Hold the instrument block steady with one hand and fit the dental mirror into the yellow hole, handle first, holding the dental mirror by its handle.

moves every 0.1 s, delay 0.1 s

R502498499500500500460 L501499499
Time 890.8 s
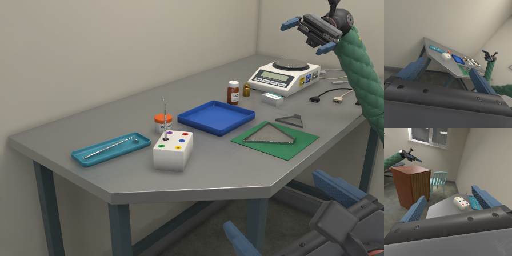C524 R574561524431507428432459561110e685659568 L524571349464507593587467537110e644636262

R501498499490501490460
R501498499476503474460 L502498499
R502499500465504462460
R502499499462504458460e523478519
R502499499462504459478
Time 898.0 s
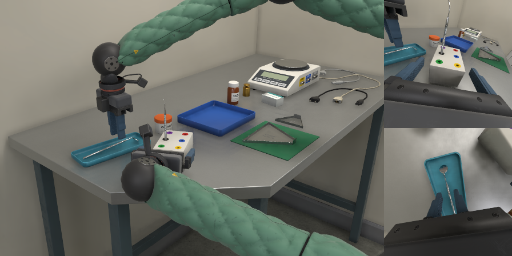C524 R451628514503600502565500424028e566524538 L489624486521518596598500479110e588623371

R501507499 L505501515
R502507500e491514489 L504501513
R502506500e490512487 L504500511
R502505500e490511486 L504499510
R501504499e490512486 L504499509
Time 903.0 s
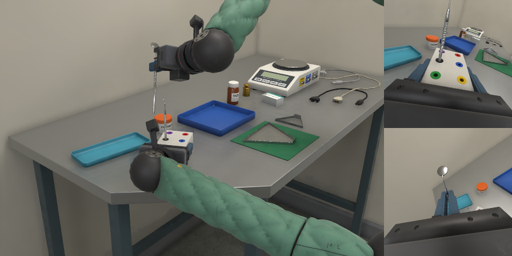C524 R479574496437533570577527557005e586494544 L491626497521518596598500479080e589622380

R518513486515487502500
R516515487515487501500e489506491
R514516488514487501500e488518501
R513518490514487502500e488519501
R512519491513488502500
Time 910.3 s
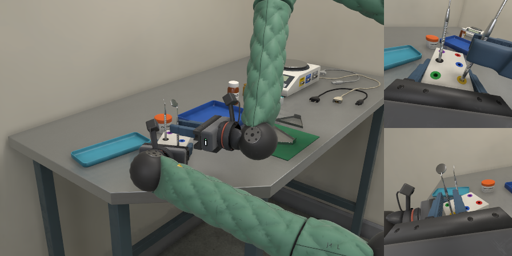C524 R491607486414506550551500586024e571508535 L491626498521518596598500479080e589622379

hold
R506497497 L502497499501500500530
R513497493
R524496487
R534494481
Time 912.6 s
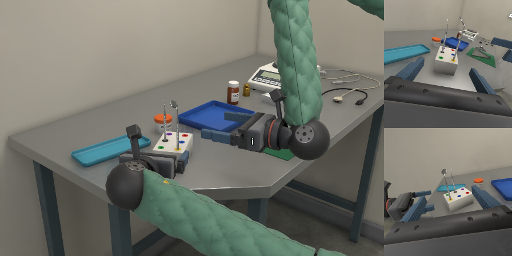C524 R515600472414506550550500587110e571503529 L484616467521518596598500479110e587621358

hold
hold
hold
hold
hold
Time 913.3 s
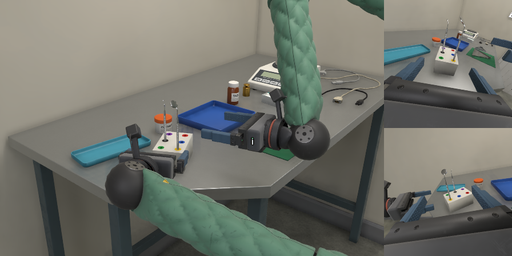C524 R515600473414506550550500587110e571503530 L484616467521518596598500479110e586621359

done
